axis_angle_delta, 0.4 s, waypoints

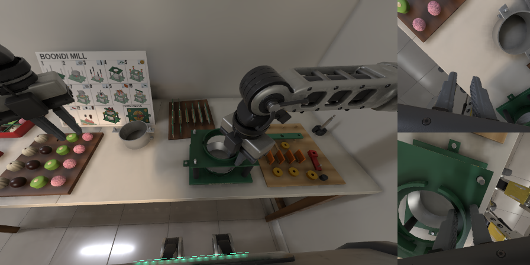R 302 -117 970, 1 0 -100, -87 -48 -1, 20. L 341 290 1061, 0 0 -100, 57 -82 0, 22. Base. Camera 118 -4 1295, 66 -4 -75, -6 -100 0

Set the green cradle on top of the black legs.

right position: 0.0 -0.2 1.8; rotation: 0.00 -0.19 0.98 0.5
left position: 0.7 0.0 0.5; rotation: 0.00 0.02 1.00 0.5; gripper: 2.5
base: 0.0 0.0 0.0
